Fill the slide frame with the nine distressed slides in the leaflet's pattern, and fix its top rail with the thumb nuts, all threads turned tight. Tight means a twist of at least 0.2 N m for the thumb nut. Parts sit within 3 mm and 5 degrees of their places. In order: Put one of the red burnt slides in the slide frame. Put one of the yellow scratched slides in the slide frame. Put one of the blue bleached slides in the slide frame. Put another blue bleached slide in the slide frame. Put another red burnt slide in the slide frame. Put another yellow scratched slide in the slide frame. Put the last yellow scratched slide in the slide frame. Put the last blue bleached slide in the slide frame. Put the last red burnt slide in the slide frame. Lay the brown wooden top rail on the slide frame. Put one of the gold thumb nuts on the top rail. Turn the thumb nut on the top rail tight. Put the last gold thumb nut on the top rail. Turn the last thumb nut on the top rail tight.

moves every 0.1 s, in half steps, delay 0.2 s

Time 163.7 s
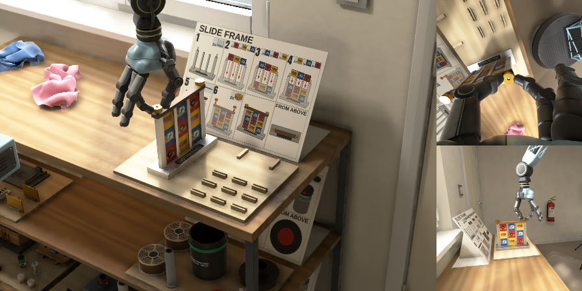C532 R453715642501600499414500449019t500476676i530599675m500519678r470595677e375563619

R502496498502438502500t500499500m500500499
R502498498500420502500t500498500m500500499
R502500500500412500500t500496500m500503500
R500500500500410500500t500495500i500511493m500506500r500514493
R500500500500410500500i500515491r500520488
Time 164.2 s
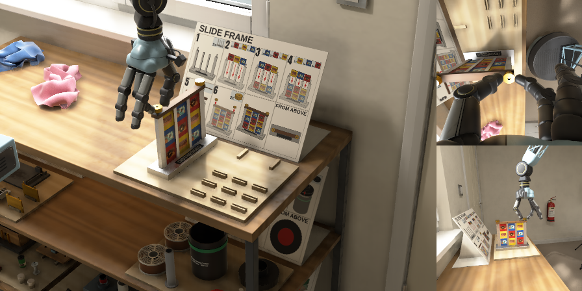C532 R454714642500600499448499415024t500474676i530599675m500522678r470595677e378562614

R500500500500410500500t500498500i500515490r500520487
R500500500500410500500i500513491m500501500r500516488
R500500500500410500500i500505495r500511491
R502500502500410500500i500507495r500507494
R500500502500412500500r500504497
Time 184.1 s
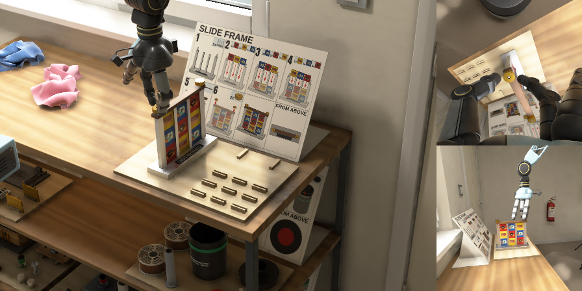C532 R453713642500600500439500579033t500470676i530625657m500527679r470624657e393562589

R500500500500410500500e520506469
R500500498500408500500
R502500498500410500500
R500502500500418500500
R500506500500430500500
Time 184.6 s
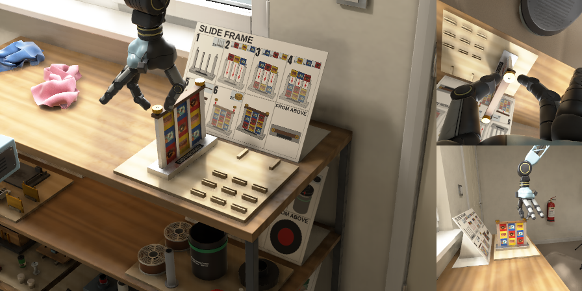C532 R454713642500600500400500504033t500470676i530625657m500527679r470624657e398563581

R500506500500458500500
R500502500500484500500
hold
hold
R500500500
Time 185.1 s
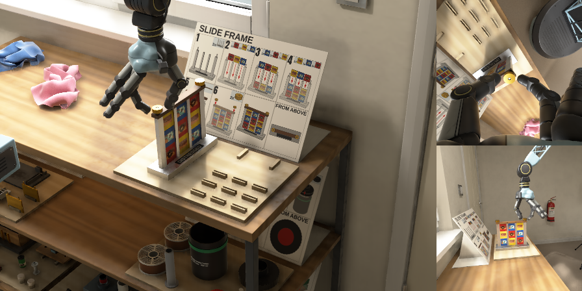C532 R454714642500600500405500469033t500470676i530625657m500527679r470624657e401565578

hold
hold
R500502500
hold
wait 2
R498500500500502500500t500504500m500496500
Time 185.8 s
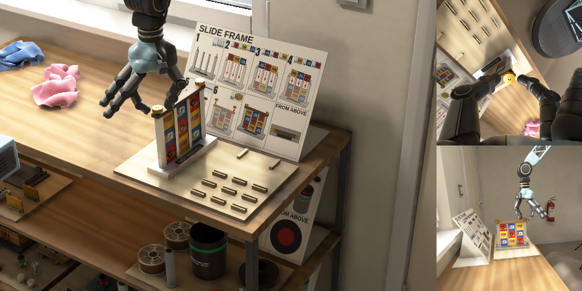C532 R454714642500600500405500470033t500470676i530625657m500527679r470624657e401565578

R498502500500506500500t500506500m500493500
R500502500500510500500
R500500500500516500500t500506500m500493500
R500498500500534500500t500501499m500498499
R500500502500556500500t500504498i500499501m500493497r500499501
R500500502500574500500t500507497i500495504m500488495r500493506
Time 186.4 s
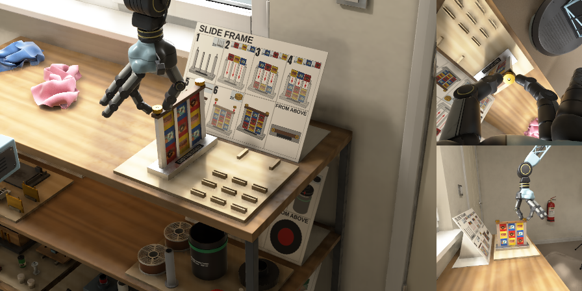C532 R454715642500600500402500481022t500476676i530625657m500521679r470624657e400564580

R500498502500588500500t500509497i500492507m500486495
R500498500500594500500i500493506r500492506
R500498502500594500500i500492506r500492506
R500498502500592500500i500491506r500492506
R500498500500590500500i500492505r500492505
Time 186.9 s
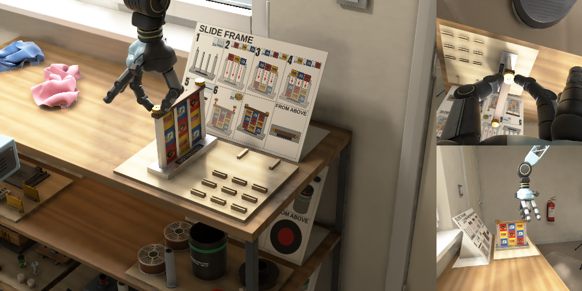C532 R453715642500600500416500555019t500477675i530618663m500519678r470616664e395563587

R500498502500590500500i500492505r500492505
R500498502500590500500i500492505r500492505
R502498500500590500500i500492505r500492505
R502498500500588500500i500493504r500492504
R500498500502588500500
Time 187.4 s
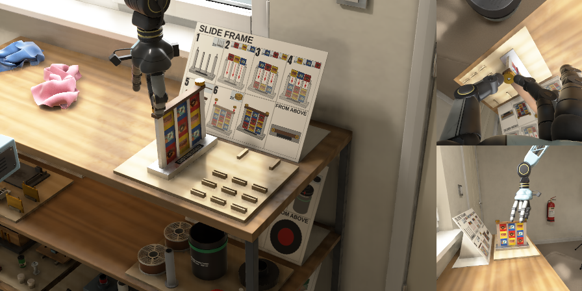C532 R453715642500600500488500599019t500477675i530604672m500519678r470604672e391562594

R500498500502590500500r500496502
R502498500500590500500i500498501r500496502
R502498502500590500500
R500498500500590500500e491498513
R500498500500588500500
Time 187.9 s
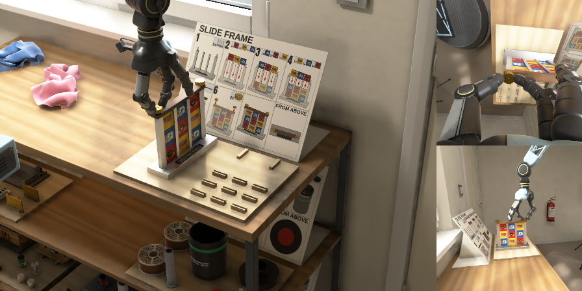C532 R454715643500600500567500574018t500477676i530599675m500519678r470596676e387561599

R502500500500590500500
R500498500502590500500
R500498500502590500500
R500498500500588500500
R500498500500588500500
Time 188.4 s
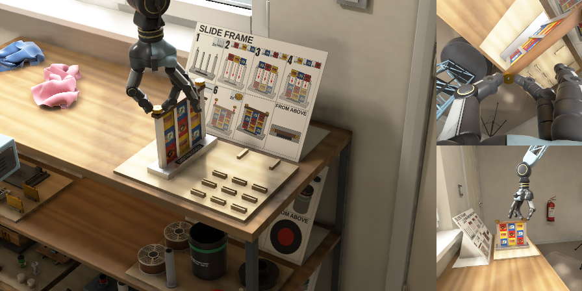C532 R454715642500600500600500498019t500477676i530598675m500519678r470594677e385561604

R500498500500590500500
R500498500500590500500
R500498500500590500500
R500498500500590500500
R500498500500590500500
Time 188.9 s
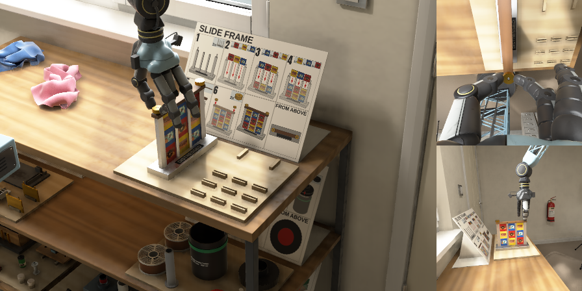C532 R454715642500600500564500423019t500477676i530598675m500519678r470594677e381561610

R500498500500590500500
R500498500500588500500
R500498500500590500500e487502515
R500498500500592500500
R500498500500590500500
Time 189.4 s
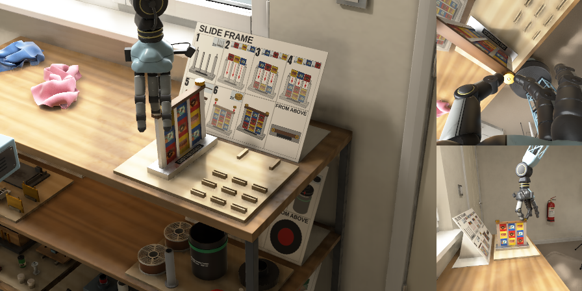C532 R454715642500600500484500401018t500477675i530598675m500519678r470594677e378562616

R500500500500580500500
R500498500500564500500
R500498500500534500500
R500500500500510500500
R500498500
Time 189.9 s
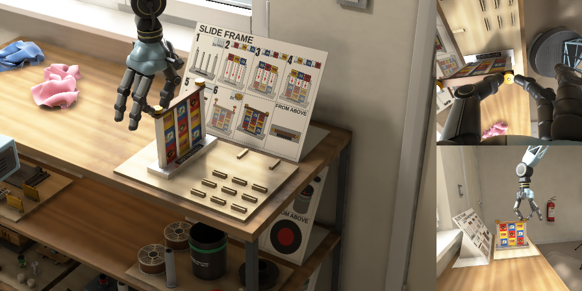C532 R453715642500600500423500436018t500478675i530598675m500520678r470594677e375563621

hold
hold
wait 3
R502496500500504500500t500505498m500491496
R502494500500502500500t500501499m500497499
R500492500500476500500t500499500m500501500
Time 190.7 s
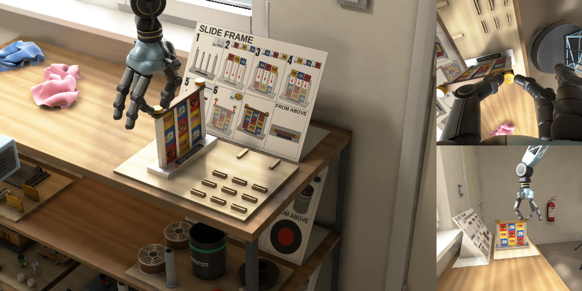C532 R454715642500600500421500438019t500478675i530598675m500520678r470594677e374563621

R500492500500446500500
R502496500500426498500t500498501
R502500500500414498500t500498500m500501500
R500500500498408500500t500496500m500503500
R500500500498408500500t500494500i500510494m500506500r500511494
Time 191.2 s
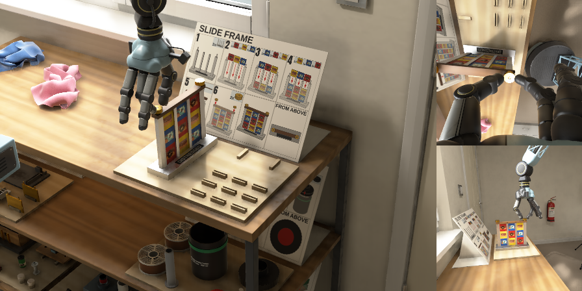C532 R454714642500600500462500407021t500476675i530598675m500521678r470594677e376562616

R500500500500408500500t500496501i500516490r500517491
R500500498500408500500i500516490r500517490
R502498500500408500500t500499500i500516489r500516489
R500498502500408500500t500499500i500512491r500514489
R500500500500408500500i500508493r500511492
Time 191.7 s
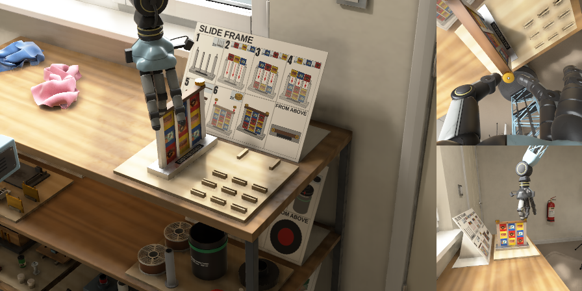C532 R454714642500600500548500412032t500471676i530616664m500527679r470613666e380561610

R500500500500410500500
R500500500500412500500i500502498r500503498
R500500500500412500500i500505496
R500500500500412500500
R500500500500412500500i500503497
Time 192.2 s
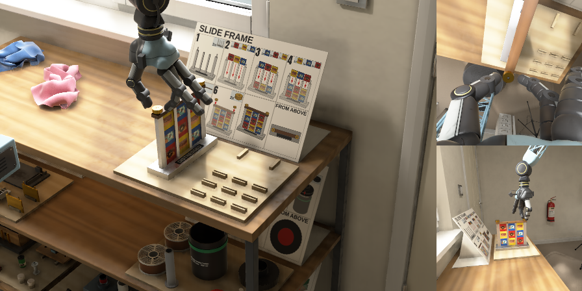C532 R454714642500600500598500479033t500471676i530622659m500527679r470625657e383561605

R498500500500412500500r500501499e513500477
R498500500500412500500
R500500500500412500500
R500500502500412500500r500502498
R500500500500412498500
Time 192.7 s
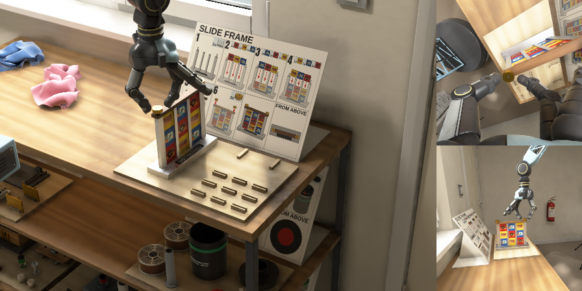C532 R454714642500600500580500560033t500471676i530625657m500527679r470623659e386561600

R498500500500414498500
R498498500498414500500
R500500500498412500500r500503497
R500500498500410500500
R500500498500410500500
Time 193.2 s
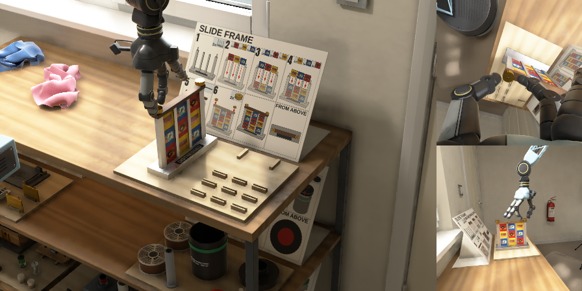C532 R454713643500600500509500600033t500471676i530625657m500527679r470623659e389561595

R500500498500410500500e518502473
R500500500500408500500
R500500498500408500500
R498500500500408500500
R500500498500408500500
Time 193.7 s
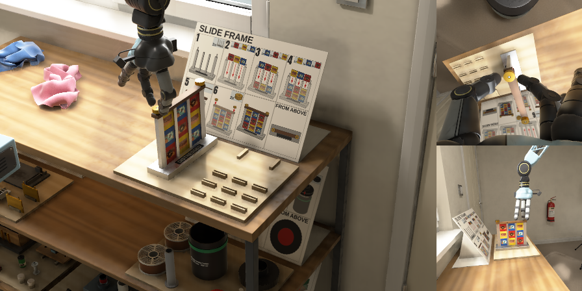C532 R454713642500600500429500571033t500471676i530625656m500527679r470622659e393562588

R500500498500410500500
R500500498500410498500
R500502500500412498500
R500504500500422500500
R502506500500442500500
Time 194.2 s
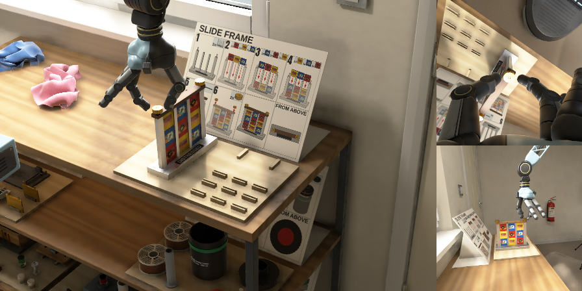C532 R454713642500600500400500492033t500471676i530625656m500527679r470622659e397563582

R500504500500472500500
hold
R500498500500500500500
hold
hold
